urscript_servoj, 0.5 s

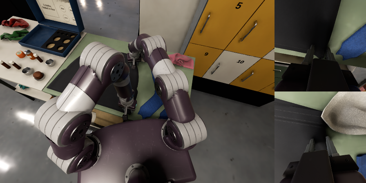R joints -11 64 7 64 -6 30 18, 630 -95 144, 26 -1 -96, -5 -100 -1, 39. L joints -42 25 36 113 -3 5 20, 273 -4 141, 1 0 -100, -43 -90 0, 39. Torso joints 691. Base. Head -10 62. Camera 5 -11 874, 46 -8 -88, -17 -99 0
servoj([-0.1837, 1.1194, 0.1218, 1.1222, -0.1108, 0.5189, 0.3185]) # right
rq_move(148) # right
servoj([-0.7415, 0.4408, 0.6245, 1.9772, -0.0514, 0.0910, 0.3505]) # left
rq_move(148) # left
set_torso([0.691])
set_base([0.000, 0.000, 0.0000])
set_head([-0.1719, 1.0805])

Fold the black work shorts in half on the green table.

servoj([-0.1847, 1.1260, 0.1221, 1.1172, -0.1231, 0.5210, 0.3279]) # right
rq_move(164) # right
servoj([-0.7364, 0.4445, 0.6248, 1.9793, 0.0284, 0.0812, 0.2678]) # left
rq_move(165) # left
set_base([0.000, 0.000, 0.0001])
